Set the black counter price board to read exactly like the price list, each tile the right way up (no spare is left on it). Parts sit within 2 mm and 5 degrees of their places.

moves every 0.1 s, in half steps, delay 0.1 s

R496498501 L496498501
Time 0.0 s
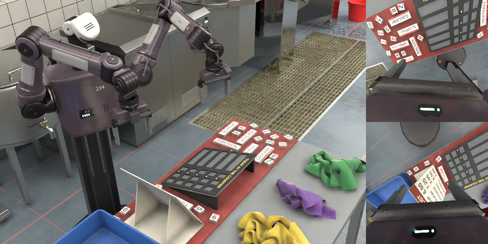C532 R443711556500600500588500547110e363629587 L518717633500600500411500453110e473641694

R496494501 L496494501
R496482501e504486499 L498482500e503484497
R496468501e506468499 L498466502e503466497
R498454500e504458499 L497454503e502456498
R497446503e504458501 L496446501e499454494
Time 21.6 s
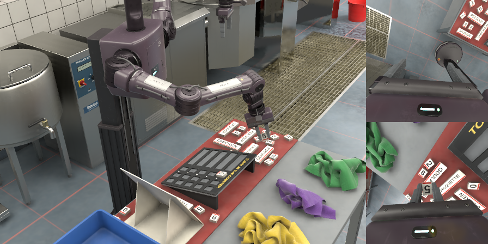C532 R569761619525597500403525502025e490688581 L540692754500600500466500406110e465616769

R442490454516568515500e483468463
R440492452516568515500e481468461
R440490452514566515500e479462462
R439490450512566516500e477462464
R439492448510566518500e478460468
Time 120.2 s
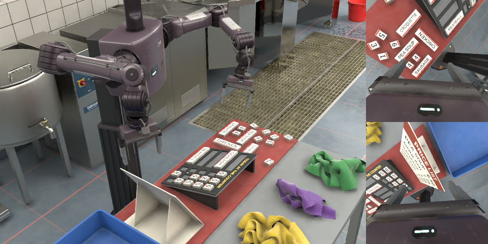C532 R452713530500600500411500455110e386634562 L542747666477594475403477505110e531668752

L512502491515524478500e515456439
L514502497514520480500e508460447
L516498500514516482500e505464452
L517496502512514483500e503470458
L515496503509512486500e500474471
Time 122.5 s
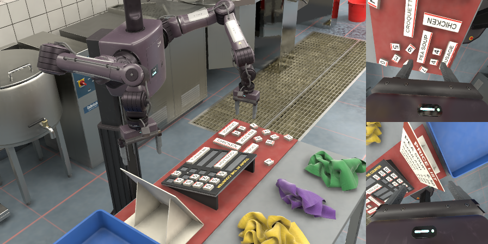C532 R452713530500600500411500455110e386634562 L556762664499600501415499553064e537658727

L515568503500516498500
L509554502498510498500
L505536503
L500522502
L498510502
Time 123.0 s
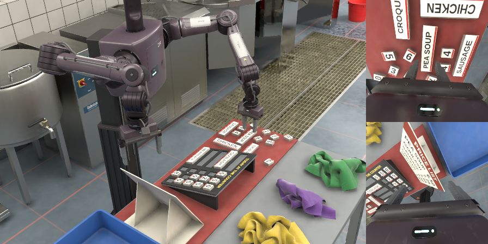C532 R452713530500600500411500455110e386634562 L560780664500600500423500564043e538667721

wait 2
L498498502500500500500
hold
L498504502
L498514502
L497520503
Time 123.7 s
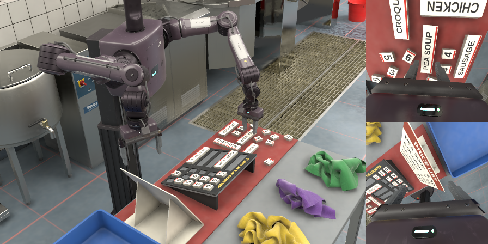C532 R452713530500600500411500455110e386634562 L560781664500600500423500564043e538668721

L497520503
L498514502500500500481
L498506502
hold
hold
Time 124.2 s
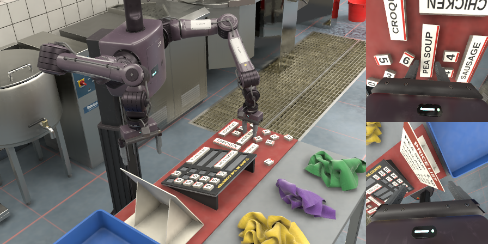C532 R452713530500600500411500455110e386634562 L560786664500600500423500564043e538671720

hold
hold
hold
hold
L498492502
L498480502
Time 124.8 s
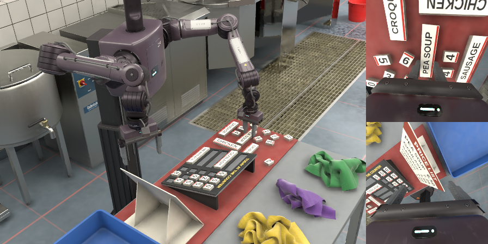C532 R452713530500600500411500455110e386634562 L560785664500600500423500564033e538671720

L497462497
L493440487498500498500e498466498
L485428462495500495500e496458491
L472430432492500492500
L463440410491500490500
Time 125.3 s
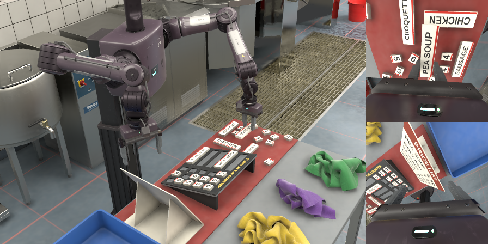C532 R452713530500600500411500455110e386634562 L558772658503600498423504564033e538663721

L460448396489498488500
L459458391487498489500e491488432
L458466389487500489500
L458472389487500489500
L458478387487498489500
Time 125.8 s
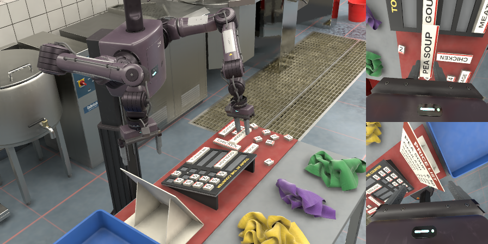C532 R452713530500600500411500455110e386634562 L547760627514598488424519562033e536659705

L461484392487498489500e473510416
L465494401487500489500e467508419
L473508420490500490500
L487522445492500494500
L497526470495500497500
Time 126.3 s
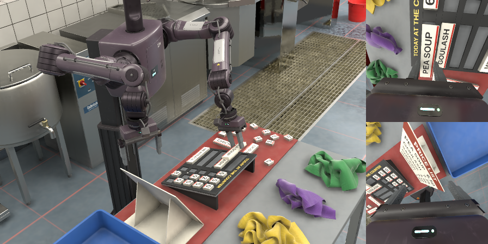C532 R452713530500600500411500455110e386634562 L539759600523595479426532559033e529662684

L502522489
L502514500
L500506502
L498500502
hold
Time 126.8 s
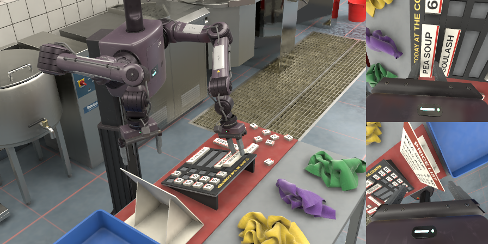C532 R452713530500600500411500455110e386634562 L540764597524594477426533559033e527666680

hold
hold
hold
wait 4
L502506502
L504514501
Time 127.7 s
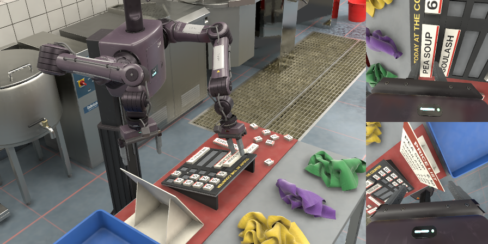C532 R452713530500600500411500455110e386634562 L540764597524594477426533559033e527666680

L504514499
L500510500
L499508504
L500504508502500502500
L501508506510498506500
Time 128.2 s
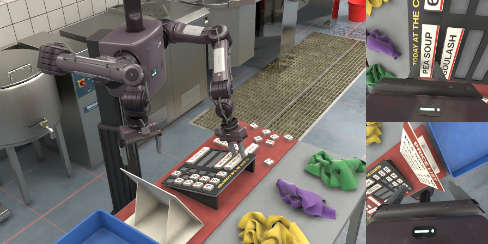C532 R452713530500600500411500455110e386634562 L540767597525594478426533559033e527668679

L502506502512498508500
L500502500
L500502502502500502500
hold
hold
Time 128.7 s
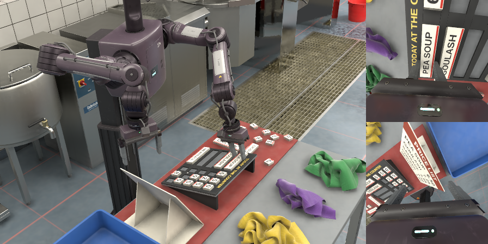C532 R452713530500600500411500455110e386634562 L541768597520597484424525560033e524670676

L498498502500500500500
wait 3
L498498502500500500510
L498498502500500500505
hold
hold
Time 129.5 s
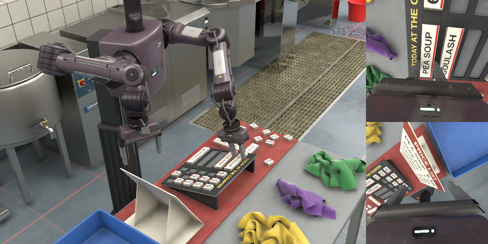C532 R452713530500600500411500455110e386634562 L541768597520597484424525560033e524670676

hold
L497490505
L496480509500500498508
L500472525502502498500
L506470544504504499500
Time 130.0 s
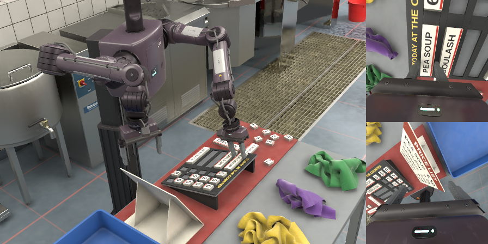C532 R452713530500600500411500455110e386634562 L540766597520597484424526560038e525668676

L519480574508506498500
L531492598512508497500
L536500613514510497500e526474560
L539506618516512498500
L540510620516512498500
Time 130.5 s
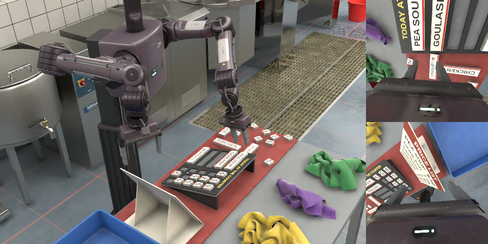C532 R452713530500600500411500455110e386634562 L546762618522597491429522567046e532661691

L542514620516512498500
L542516620516512498500e513490558
L542518620516512498500e513504567
L541522618516512498500e513518573
L541526616516512500500e510530578
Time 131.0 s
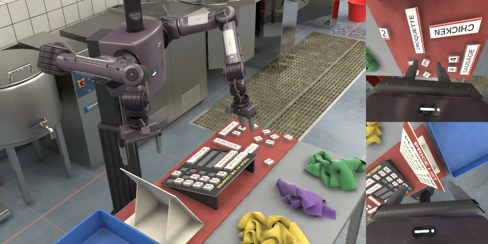C532 R452713530500600500411500455110e386634562 L557767651523597503438512577046e537658711

L539526608515512501500e506540572
L534528597512510499500e502532561
L526532576510506498500e500522535
L519532555508504498500e500530525
L511528532504504499500e500534518
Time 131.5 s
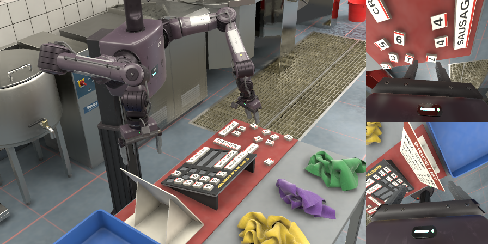C532 R452713530500600500411500455110e386634562 L567775678523596513446502584046e538666729

L503522514
L498512502500500500500
hold
hold
hold
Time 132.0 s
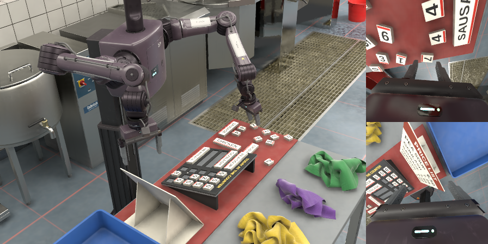C532 R452713530500600500411500455110e386634562 L568780682524596515447500585046e537671731

L500510502
L500520502
L498522502
L500518502500500500478
L500510502
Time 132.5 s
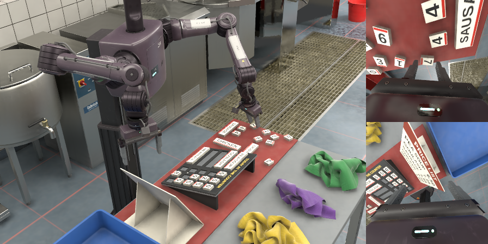C532 R452713530500600500411500455110e386634562 L569783682523596515447500585046e538673730

hold
hold
hold
hold
L498498502
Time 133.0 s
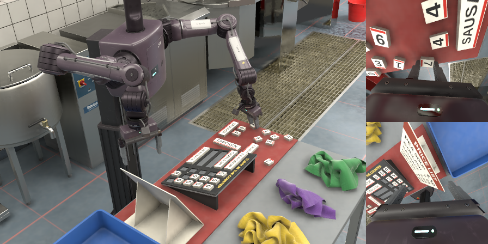C532 R452713530500600500411500455110e386634562 L569785682523596515447500585033e538674730

L498488502
L498474500500502500500
L492464494500508502500
L484460483501516504500
L473464463499532506500
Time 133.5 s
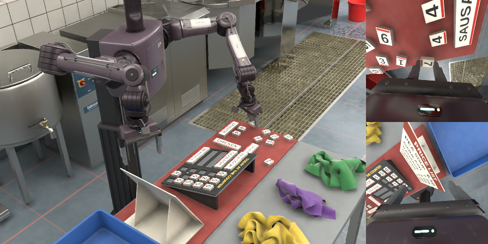C532 R452713530500600500411500455110e386634562 L568780681523596514450499586033e538671731

L465470444500546508500
L458474434500554508500e502478465
L453476431500558508500e501476461
L453478431498558509500
L453480431497558507500
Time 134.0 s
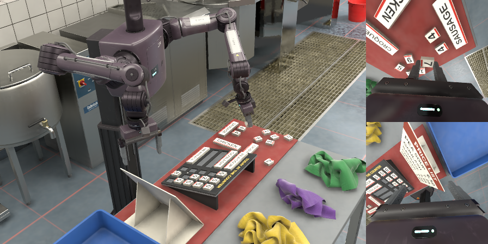C532 R452713530500600500411500455110e386634562 L559772666521598505491497600033e538665725

L451482429497560505500
L453482429497560503500
L453482429496560501500
L453484429496560499500e494484456
L453486429495560497500e492482455
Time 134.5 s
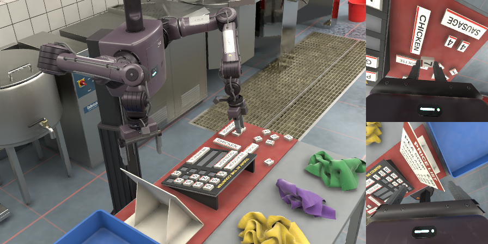C532 R452713530500600500411500455110e386634562 L546767645516598492547500588033e538662715

L453486429493560497500
L453486429493560495500
L455486430492560494500
L453486429492560492500
L453488429492558492500
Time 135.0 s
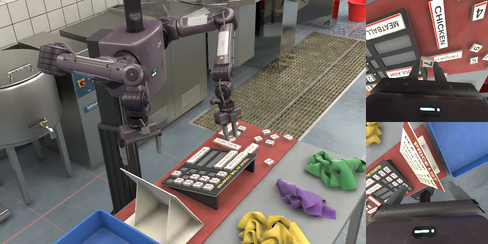C532 R452713530500600500411500455110e386634562 L534764624511597479588500548033e535658703

L453488429491558490500
L455488428491558488500
L455490428491558486500e475490446
L455492428490558484500e471490445
L455494428488556482500
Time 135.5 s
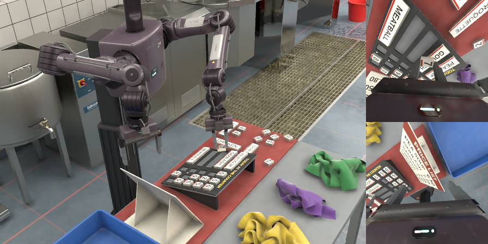C532 R452713530500600500411500455110e386634562 L522761603506594467599491494033e530656689

L455496430488554482500
L459498436488552482500
L464502443490544484500e481524463
L478514456493532487500e492544473
L489522470494520491500e498548484
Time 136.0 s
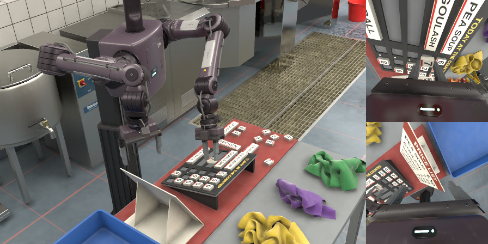C532 R452713530500600500411500455110e386634562 L511761584503590456581473449033e523657677

L496522484495510497500e500540490
L500518498e501528496
L500510502e502522498
L500502502500500498500e502518500
Le502514502
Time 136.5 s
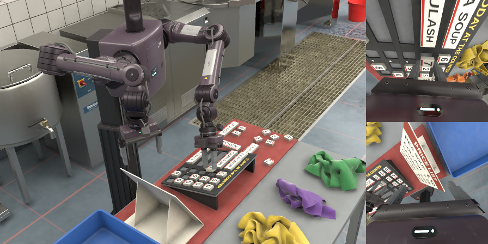C532 R452713530500600500411500455110e386634562 L510766579501588453575468442033e524667675

hold
hold
L499500504
hold
hold
L498506498
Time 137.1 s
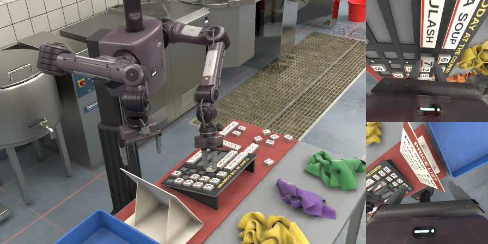C532 R452713530500600500411500455110e386634562 L510766579502588453575468442033e524668676

L499514496500500502500e496526493
L500516498e500528498
L502512502e500524498
L501506504502500500500e497516497
L500504508506498499500
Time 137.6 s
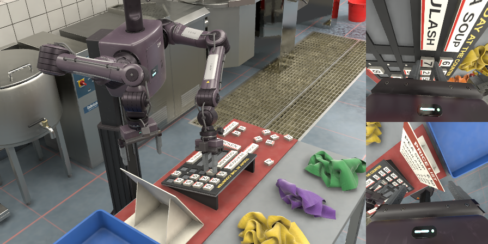C532 R452713530500600500411500455110e386634562 L510770578501589454575469442033e524672675

L499506504512498499500e482508477
L500506500516496498500e477520470
L500506500512496499500
hold
hold
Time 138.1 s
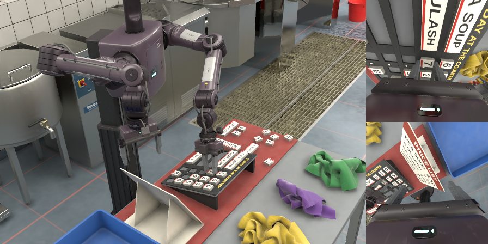C532 R452713530500600500411500455110e386635562 L510771578503593463576474440033e521675671

hold
L500498502
hold
hold
L498500502
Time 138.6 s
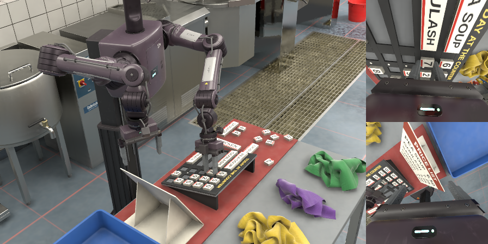C532 R452713530500600500411500455110e386635562 L510771578502593463576474440033e521675671

L499498504
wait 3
L498498502500500500510
L498498502500500500505
hold
hold
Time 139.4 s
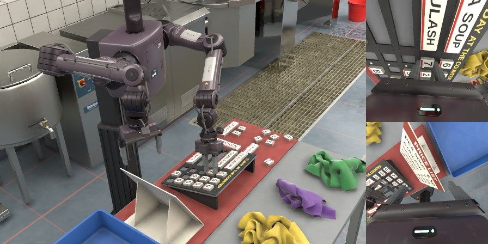C532 R452713530500600500411500455110e386635562 L510771578502593463576475440033e521675671

hold
hold
hold
L497492505
L495484505500500500504
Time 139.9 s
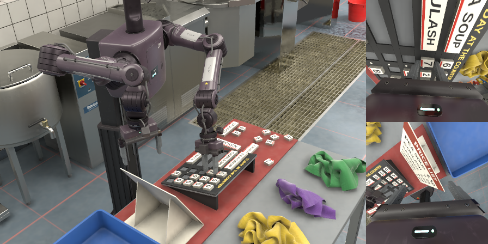C532 R452713530500600500411500455110e386635562 L510771578502593463576475440038e521675671

L498476519
L503472540504500499500
L513476567506500501500
L521486594509500502500
L530494612513498501500
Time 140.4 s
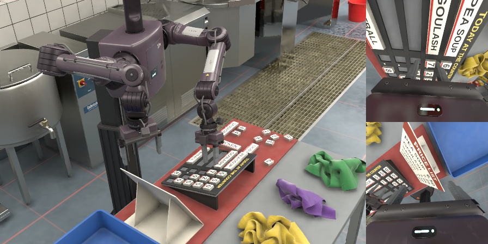C532 R452713530500600500411500455110e386635562 L511765589502594466576477440042e526670677

L534500621515498501500
L534506623515500501500
L534508623513500501500
L534510623515498501500
L536512623515498501500
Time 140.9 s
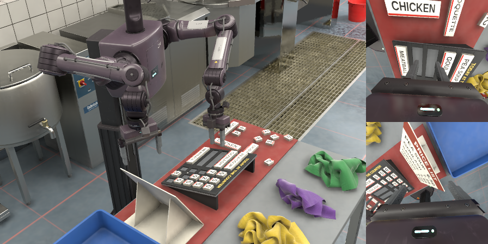C532 R452713530500600500411500455110e386635562 L520766622502598478577485438042e535665699

L536514623515500501500
L536516623515500501500
L536518621515498501500
L536520621513498501500e496492573
L534522611513500501500e496508571
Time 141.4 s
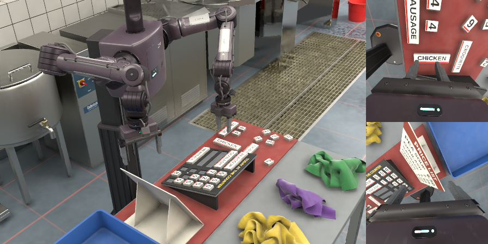C532 R452713530500600500411500455110e386635562 L530770655501600491578494438042e538662722

L529524600513500501500e495522567
L523528583511498502500e494532553
L519530563506498501500e493532543
L511526539504500499500e497524521
L504522518
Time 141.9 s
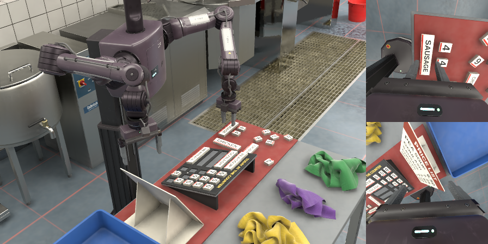C532 R452713530500600500411500455110e386635562 L537778678500600499579500438042e535667740

L499514504
L498506500
hold
hold
hold
L497500497
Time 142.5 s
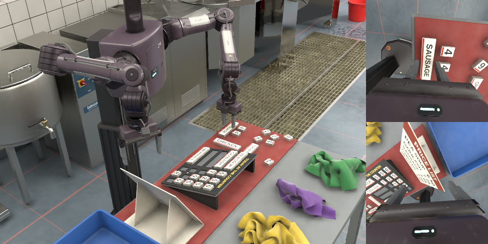C532 R452713530500600500411500455110e386635562 L537781679500600500578500438042e535670740

L494504493
L495514497
L498520500
L498518502
L498514502500500500482
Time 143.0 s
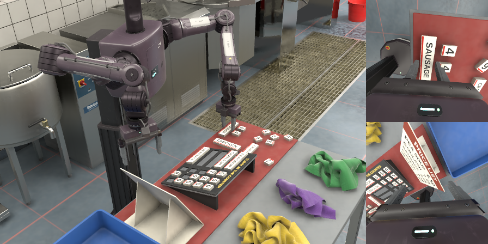C532 R452713530500600500411500455110e386635562 L536784678500600500578500438042e536672738

hold
hold
hold
hold
hold
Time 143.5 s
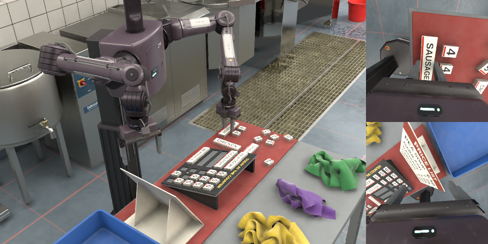C532 R452713530500600500411500455110e386635562 L536785678500600500578500438033e536673738

hold
L498488502
L498476502
L497464495500500498500
L494456483498500498500
L484456458495500495500
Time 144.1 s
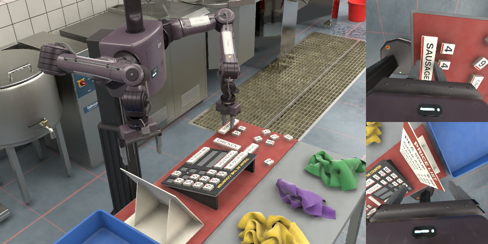C532 R452713530500600500411500455110e386635562 L536780676501600500578499438033e536670739

L475460436494500493500
L470462415492500492500
L465466401490500490500
L462470396489500488500
L464472395489500488500e499492406
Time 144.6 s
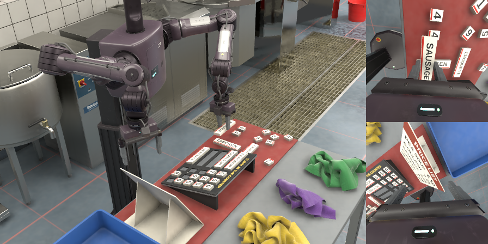C532 R452713530500600500411500455110e386635562 L529769654508599493578489438033e538667726

L464476395489500488500
L463478394487500489500
L464484395487500489500
L467488399489500488500
L471494408490500490500
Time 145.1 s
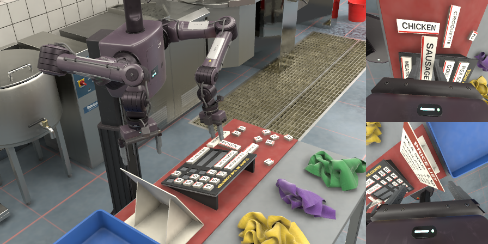C532 R452713530500600500411500455110e386635562 L520764624519597483576474440033e536667700

L476502421490500492500
L487516445493500495500
L497526470497502497500
L503524487
L503516497
